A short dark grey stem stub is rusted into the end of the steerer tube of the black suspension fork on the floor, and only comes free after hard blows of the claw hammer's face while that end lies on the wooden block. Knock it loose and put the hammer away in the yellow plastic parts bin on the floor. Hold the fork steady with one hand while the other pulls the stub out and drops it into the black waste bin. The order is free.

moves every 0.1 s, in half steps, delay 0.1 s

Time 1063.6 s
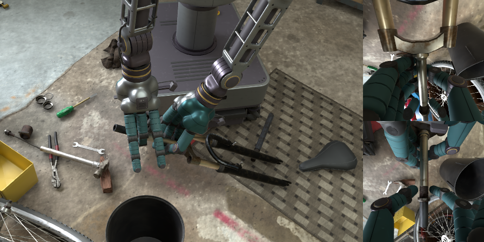C550 R484757451502599485526485405032t500469732i537663707m500529734r463659712e494560470 L508777455452586482517489402000t500511731i537492734m500488735r463497733e586599496

Rm500496500
R502496501t500504500i500501500m500496500
Rt500504500m500496500
Rt500504500m500496500
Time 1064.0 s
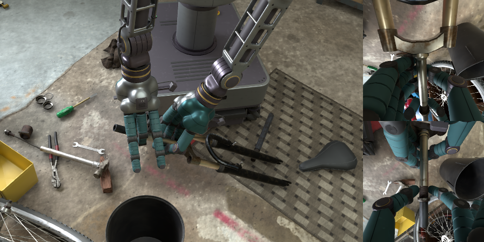C550 R484757451502599485526485405022t500474732i537665706m500524734r463658712e494560470 L508777455452586482517489402000t500511731i537492734m500488735r463497733e586599496

Rt500500501m500501500
Rt500505498i500497502m500491497r500504496
Rt500511495i500493506m500482493r500499501
Rt500516493i500490508m500475490r500494505
Ri500490508r500492506
Rt500516494i500490508m500475490r500491507
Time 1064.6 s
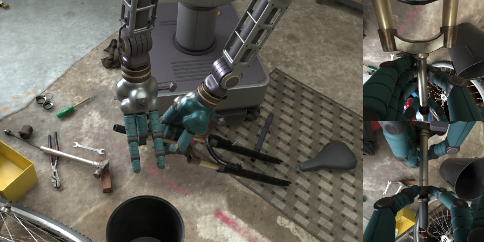C550 R484757451502599485526485405016t500477731i537658711m500521734r463655715e494561470 L508777455452586482518489402000t500511731i537492734m500488735r463497733e586599496

Ri500490507r500493505
Rt500517493i500489507m500474489r500497502
Ri500489507r500498501
Ri500489507
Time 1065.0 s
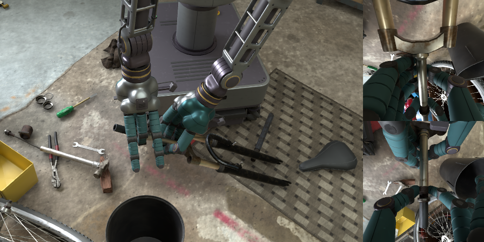C550 R484757451502599485526485405016t500477731i537646721m500521733r463642724e494561470 L508777455452586482518489402000t500511731i537492734m500488735r463497733e586599496

Ri500489506
R501494503i500490506
R501492503i500492504r500505497
Ri500493503
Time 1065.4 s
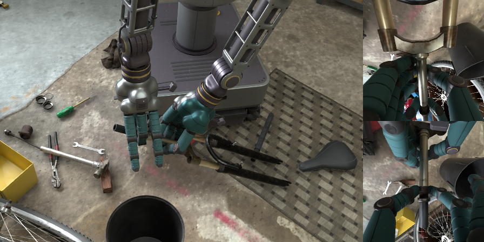C550 R484757451502599485526485405015t500477731i537633729m500521733r463637727e494561470 L508777455452586482518489402000t500511731i537492734m500488735r463497733e586599496

hold
Ri500496501
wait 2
R501492503
R503490503
R503488503
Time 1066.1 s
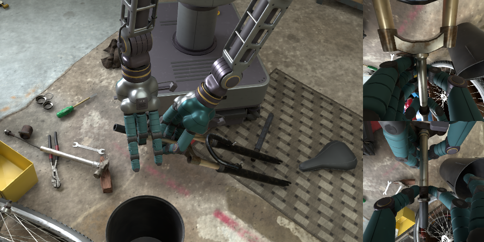C550 R484757451502599485526485405016t500477731i537624732m500521733r463642724e494560470 L508777455452586482518489402000t500511730i537492734m500488735r463497733e586599496

R504486502
R506486502
Lr500506498
R503488503
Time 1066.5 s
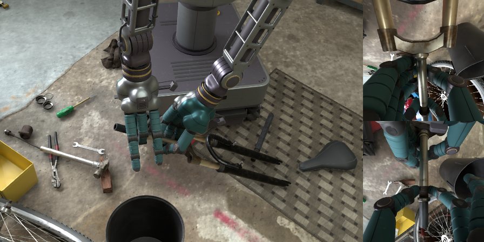C550 R485756451502599485526485405016t500477731i537624732m500521734r463642724e495560470 L508777455452586482518489402000t500510730i537492734m500488735r463498733e586599496

hold
hold
R497494501
R496498500t500513495m500480492
R495500502t500504499m500493498
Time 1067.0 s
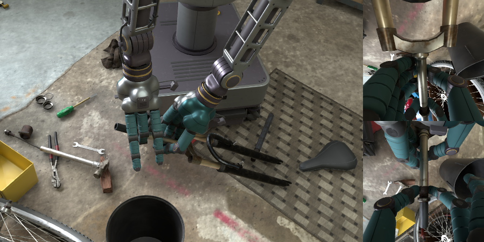C550 R485756451502599485526485405016t500477731i537624732m500521734r463642724e495560470 L508777455452586482517489402000t500510730i537493733m500487735r463499733e586599496

R495498502t500499500m500501500
R496498500t500499500m500501500
R496500500t500501500i500540475m500496499r500522483
Rt500509497i500533481m500485495r500518486
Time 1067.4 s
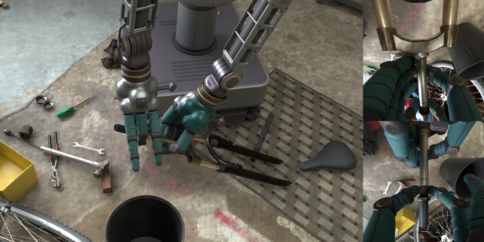C550 R484757451502599485526485405019t500475731i537625732m500523734r463642724e494560470 L508777455452586482517489402000t500510730i537493733m500487735r463498733e586600496

R499498502t500516494i500516490m500475490r500510492
Rt500518493i500493505m500473488r500496503
Ri500490507r500491506
Ri500489507r500493505
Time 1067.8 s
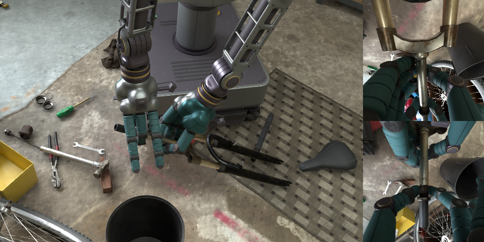C550 R484758451502599485526485405013t500478731i537648719m500519733r463650719e494561470 L508777455452586482517489402000t500510730i537493733m500487735r463498733e586600496

Ri500489507r500496502 Lr500505497
Ri500489506r500501499
Ri500489506r500502498
hold
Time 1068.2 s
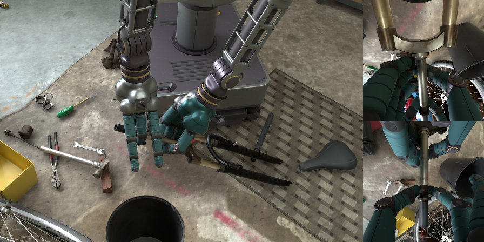C550 R484758451502599485526485405012t500479731i537636727m500519733r463637727e494561470 L508777455452586482517489402000t500510730i537493733m500487735r463498733e586600496

R501494503i500492504 Lr500505498
R503490503
R504488502i500495502
R506488502
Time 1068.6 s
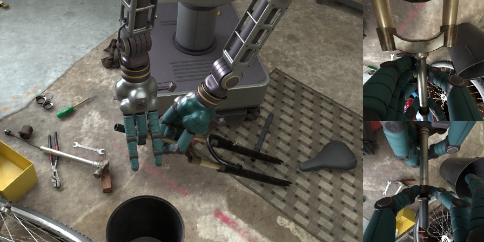C550 R484757451502599485526485405013t500478731i537627731m500519733r463634729e494561470 L508777455452586482517489402000t500510730i537493733m500487735r463498733e586599496

R506488502
R507486503
R505486504
hold
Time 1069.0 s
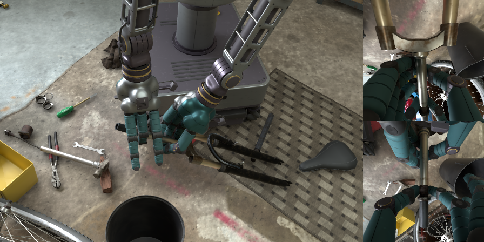C550 R485757451502599485526485405013t500478731i537625732m500519733r463634729e495560470 L508777455452586482518489402000t500509730i537494733m500487735r463500733e586599496

hold
R501490503
Lt500486493
L500494504500500500500
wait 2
L502494505r500504498
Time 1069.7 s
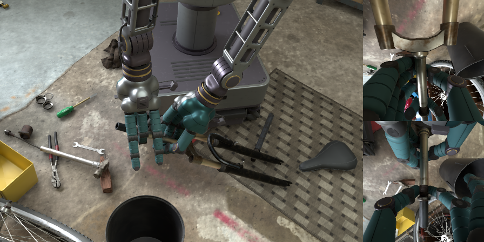C550 R485756451502599485526485405013t500478731i537625732m500519733r463634729e495560470 L507776455452586482518489402000t500509730i537495732m500487735r463500732e586599496

Li500505498m500514495
Lt500494496i500498500m500507497r500496500
Lt500513500i500480502m500492499r500486501
Lt500533502i500470503m500482500r500462504
Li500474502m500471501r500468502
Lt500527501i500481500m500477500r500479500
